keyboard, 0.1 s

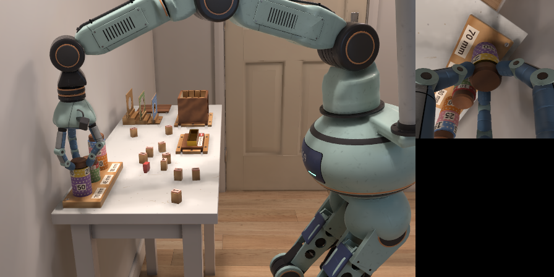R -310 401 1038, 0 100 0, -100 0 3, 32, tips 0 -22 146, 21 12 145, -22 12 146. Camera 501, -1 32 95, 100 2 0

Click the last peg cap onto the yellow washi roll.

> r1 x15
